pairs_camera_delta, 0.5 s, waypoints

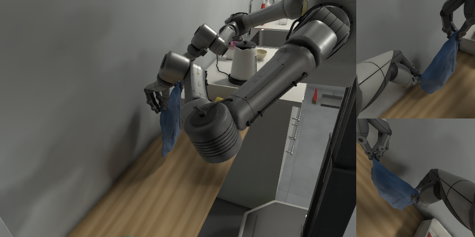R 9 -142 1190, 5 88 47, -100 1 10, 0, tips 18 49 133, 18 63 136, 6 57 134, -11 55 131. L -62 -43 1046, 11 80 59, 77 30 -56, 0, tips 17 -43 135, 25 -56 136, 7 -55 136, -11 -51 132. Camera 818, -6 -84 -54

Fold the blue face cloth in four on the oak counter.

R: position x=-1 y=+8 z=+10 rotation rx=-0.4 ry=+0.2 rz=-0.2 thumb thumb_x=+3 thumb_y=+28 thumb_z=-15 index index_x=+3 index_y=-23 index_z=-9 middle middle_x=+0 middle_y=-6 middle_z=-3 | L: position x=-5 y=+10 z=+5 grip=+1 thumb thumb_x=+5 thumb_y=-37 thumb_z=-18 index index_x=-5 index_y=+22 index_z=-10 middle middle_x=-1 middle_y=+12 middle_z=-6 ring ring_x=+0 ring_y=+0 ring_z=+0
